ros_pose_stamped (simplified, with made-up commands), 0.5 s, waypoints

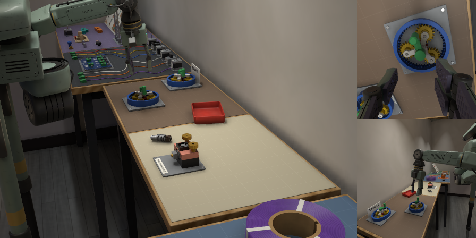R 545 313 137, 14 13 -98, -95 29 -9, 49. Base. Camera 248 -1211 592, 25 89 -39, 96 -29 -4
pose: {position: {x: 0.5452, y: 0.3133, z: 0.1371}, orientation: {x: -0.595, y: 0.798, z: 0.013, w: 0.095}}
gripper: {position: 0.0489}
base: {forward: 0.0000, left: 0.0000, turn_left: 0.000}

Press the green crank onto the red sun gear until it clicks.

pose: {position: {x: 0.5320, y: 0.3005, z: 0.1553}, orientation: {x: -0.513, y: 0.845, z: 0.034, w: 0.151}}
gripper: {position: 0.0602}
base: {forward: -0.0002, left: -0.0001, turn_left: 0.000}
